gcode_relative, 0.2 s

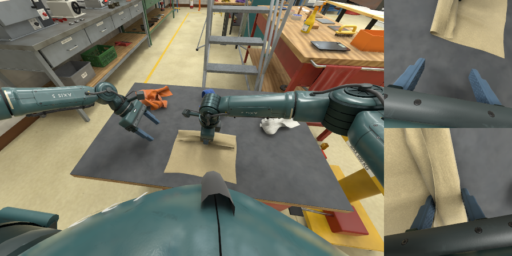R 488 -4 820, 21 1 -98, 98 -1 21, 46. L 461 213 862, 1 -61 -79, -100 -1 -1, 79. Base. Head 7 49. Camera 107 10 1305, 65 8 -75, 13 -99 0

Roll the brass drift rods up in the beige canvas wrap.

T1 G91 G1 X-1.9 Y-0.5 Z3.2 A-0.2 B-6.1 C0.0 S40.8
T2 G91 G1 X1.7 Y-2.1 Z0.9 A1.2 B0.7 C-0.3 S71.3
